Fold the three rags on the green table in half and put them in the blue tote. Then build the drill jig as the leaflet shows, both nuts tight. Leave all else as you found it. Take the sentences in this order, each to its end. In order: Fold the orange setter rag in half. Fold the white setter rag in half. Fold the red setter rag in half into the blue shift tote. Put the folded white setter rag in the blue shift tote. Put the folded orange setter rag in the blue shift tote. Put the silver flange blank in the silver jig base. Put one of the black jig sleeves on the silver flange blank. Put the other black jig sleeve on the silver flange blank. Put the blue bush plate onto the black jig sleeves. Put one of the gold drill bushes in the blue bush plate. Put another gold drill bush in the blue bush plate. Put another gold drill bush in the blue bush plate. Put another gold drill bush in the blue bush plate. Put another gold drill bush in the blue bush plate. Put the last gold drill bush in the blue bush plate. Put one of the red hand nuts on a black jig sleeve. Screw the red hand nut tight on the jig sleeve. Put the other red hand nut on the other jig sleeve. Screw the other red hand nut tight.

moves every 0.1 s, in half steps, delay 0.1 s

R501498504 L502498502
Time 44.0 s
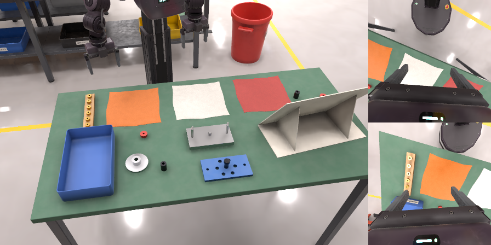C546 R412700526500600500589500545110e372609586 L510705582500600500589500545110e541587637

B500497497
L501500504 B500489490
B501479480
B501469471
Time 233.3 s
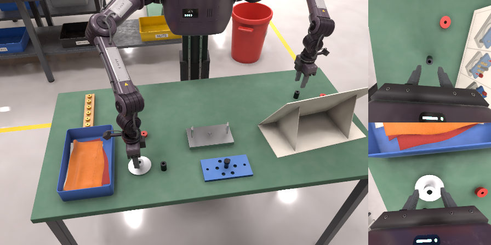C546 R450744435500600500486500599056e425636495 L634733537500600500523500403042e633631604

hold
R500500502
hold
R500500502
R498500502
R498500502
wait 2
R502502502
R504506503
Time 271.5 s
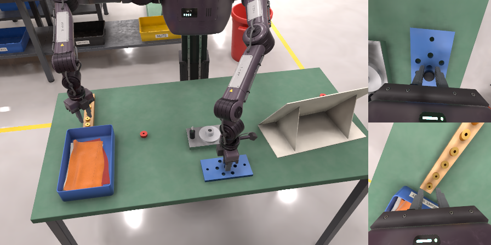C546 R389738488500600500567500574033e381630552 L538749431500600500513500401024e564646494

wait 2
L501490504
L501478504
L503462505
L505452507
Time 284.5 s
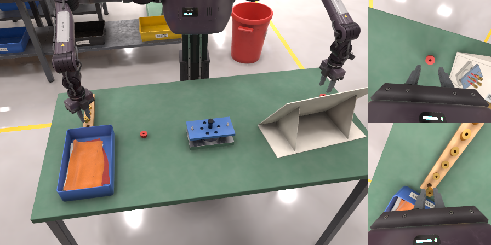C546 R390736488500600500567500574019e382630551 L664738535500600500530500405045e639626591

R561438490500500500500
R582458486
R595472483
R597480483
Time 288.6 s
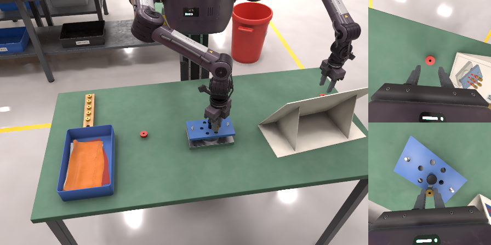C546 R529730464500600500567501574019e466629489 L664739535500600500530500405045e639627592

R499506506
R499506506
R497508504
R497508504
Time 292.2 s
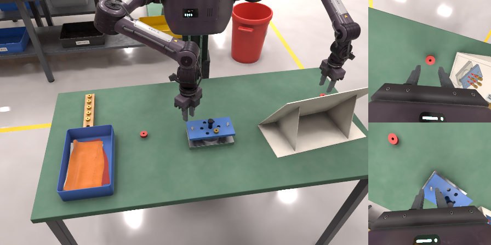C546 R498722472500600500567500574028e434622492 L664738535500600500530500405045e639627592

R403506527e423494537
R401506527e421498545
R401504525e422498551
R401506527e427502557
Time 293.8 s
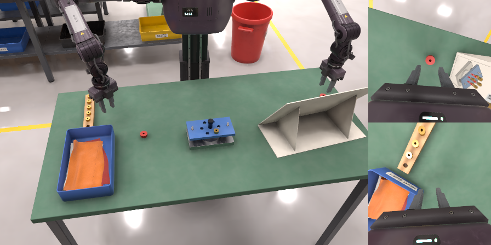C546 R413727492500600500567500574034e381629552 L664738535500600500530500405045e639627591

R407520524
R416532522
R438544516
R461550510
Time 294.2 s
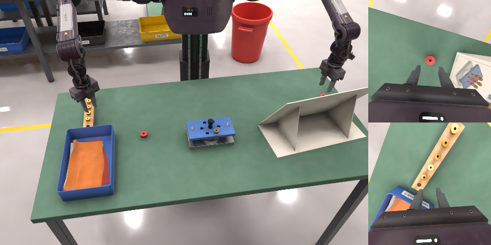C546 R392732497500600500567500574034e381631562 L664738535500600500530500405045e639627591

R480544506
R493532505
R500514502
hold
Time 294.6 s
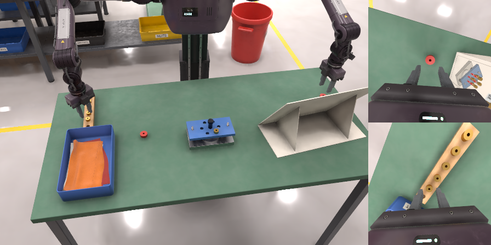C546 R387741498500600500567500574034e381631560 L664738535500600500530500405045e639627591

hold
hold
hold
hold
R500500500
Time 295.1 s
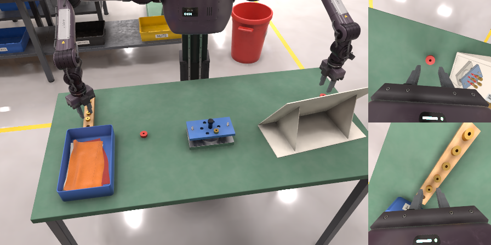C546 R387742498500600500568500574034e381631560 L664738535500600500530500405045e639627591

R502500500
hold
hold
R500500502
R500504502
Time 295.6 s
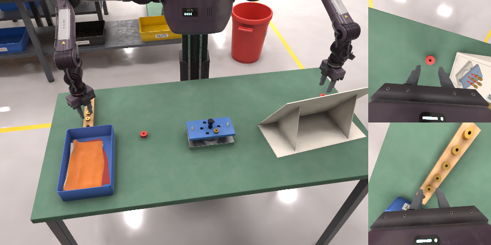C546 R387742498500600500568500574034e381631559 L664738535500600500530500405045e639627591

R498508502
R498514500498498500500
R500518500
R500518500
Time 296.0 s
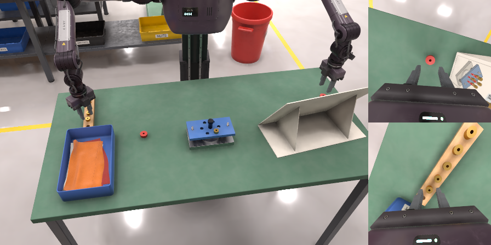C546 R387744498500600500567500574034e381631558 L664738535500600500530500405045e639627591

R500518500
R500514502
R500510502
hold
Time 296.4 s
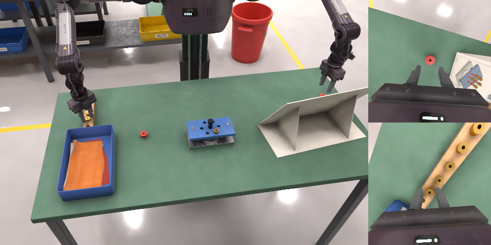C546 R387748498500600499567500574034e381631555 L664738535500600500530500405045e639627591

R500500502
hold
hold
R500500500500500500467
hold
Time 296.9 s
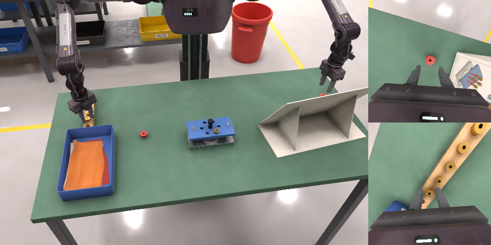C546 R387748498500600499567500574034e381631555 L664738535500600500530500405045e639627591

hold
hold
hold
hold
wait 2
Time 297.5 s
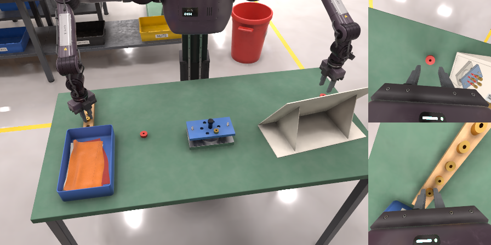C546 R387749498500600500567500574020e381631555 L664738535500600500530500405045e639627591

R500484502
R500468502
R499450504
R502436502
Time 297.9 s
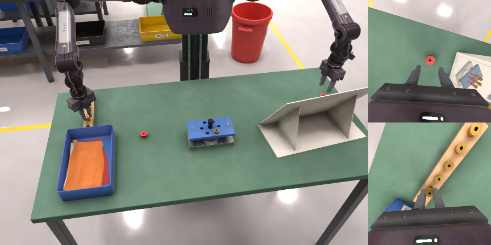C546 R387744498500600500567500574020e381631557 L664738535500600500530500405045e639627591

R515424499502494500500
R532420494502488500500
R558436485502480500500
R582456478500470500500
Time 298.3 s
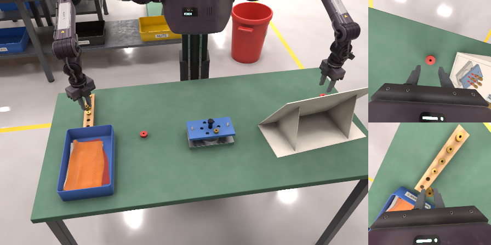C546 R392727496500600499562501578020e381631564 L664738535500600500530500405045e639627591

R595470477500466500500
R596478479500466500500
R594484478500464498500
R594488478500464498500
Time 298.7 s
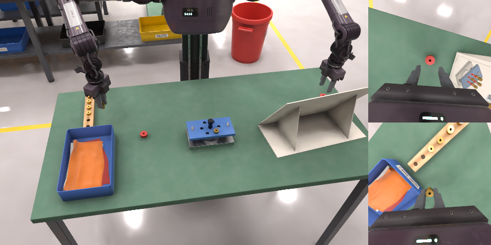C546 R413721491499600500540501592020e381629555 L664738535500600500530500405045e639627591

R593490476500466500500
R592490478500466500500
R592492478500464498500
R590494478500464498500
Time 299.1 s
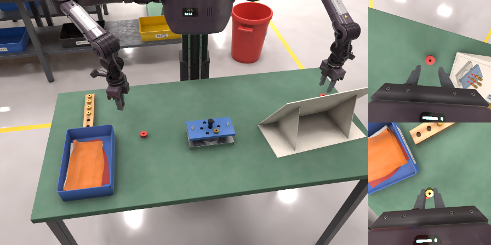C546 R434719486499600500514500599020e385628538 L664738535500600500530500405045e639627591

R590496478500464500500
R588496477500466500500
R590496480500466498500e555480421
R590496480498464498500e562472425
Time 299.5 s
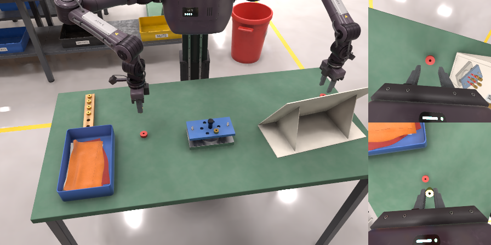C546 R454719481499600501487499599020e394627520 L664738535500600500530500405045e639627591

R588496477498464500500e570482429
R588498479500464500500e571494435
R590496478500466500500e576494440
R592496478500466498500e587478444
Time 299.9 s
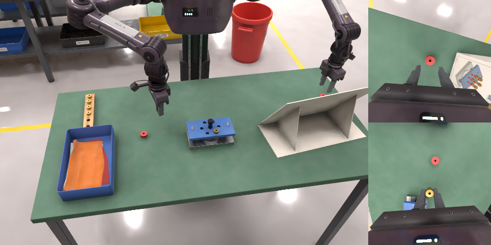C546 R475718476499600500460499592020e409623504 L664738535500600500530500405045e639627591

R593496476498466500500e594478450
R595496477498466500500e592490458
R597498477500466498500e597496465
R595500477500468498500
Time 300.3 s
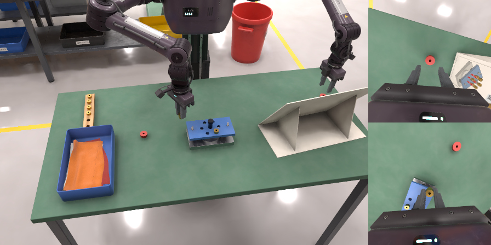C546 R496718470500600500437499578020e429620493 L664739535500600500530500405045e639627591

R593508476498472500500
R588518479498476500500
R564534485498482500500
R539546490498488498500
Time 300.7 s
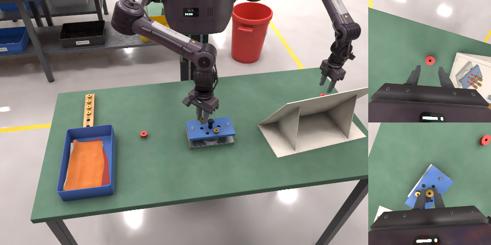C546 R517721465499600500423499563020e451621489 L665739535500600500530500405045e639627592

R517544495
R502534500
R498518502500500500500
hold
